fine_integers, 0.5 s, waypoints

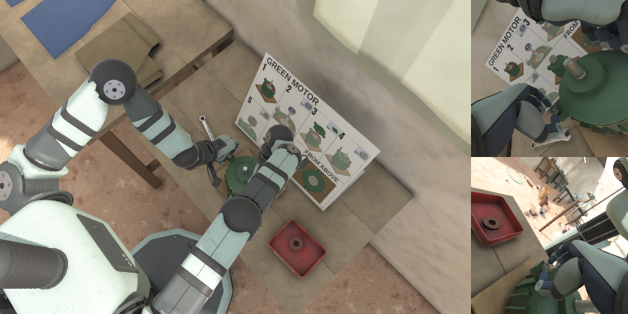R 486 -75 122, -5 -2 -100, -97 -25 5, 10, tips 14 23 90, 14 55 92, 5 37 62, -8 34 55. L 488 75 124, 2 0 -100, -100 -8 -2, 9, tips 14 -23 91, 14 -55 92, 5 -36 62, -8 -34 56. Base. Camera 318 -271 1136, 17 30 -94, 75 -66 -8
48636,-7518,12213,24550,-18931,-430,989,1430,2340,9048,1445,5500,9169,541,3678,6182,-849,3416,5512,48794,7489,12354,-22923,21235,-249,938,1424,-2344,9078,1444,-5464,9203,536,-3621,6196,-840,-3392,5570,0,0,0

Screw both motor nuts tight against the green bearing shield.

48590,-7565,12024,27022,-15030,-322,223,1432,2796,9054,1484,5044,9197,540,3684,6198,-848,3395,5470,48783,7440,12201,-25727,17424,-186,386,1431,-2434,9091,1568,-4569,9208,535,-3627,6213,-838,-3392,5580,8,7,1
